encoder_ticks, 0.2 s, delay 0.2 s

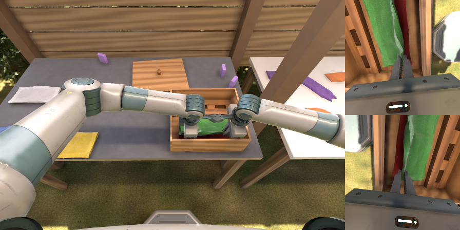R joints 50 49 -78 115 49 -79 -23, 527 -252 55, 19 1 -98, 98 0 19, 10. L joints 66 7 -99 96 -126 82 4, 526 -70 55, 18 1 -98, -98 0 -18, 7. Torso joints 840. Base. Head 0 54. Camera 129 -2 755, 58 0 -81, 0 -100 0
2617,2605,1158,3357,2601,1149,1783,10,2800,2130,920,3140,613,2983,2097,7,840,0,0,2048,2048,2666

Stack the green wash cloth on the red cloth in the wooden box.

2600,2607,1152,3361,2575,1160,1793,5,2787,2128,908,3142,591,2978,2110,4,840,0,0,2048,2047,2666
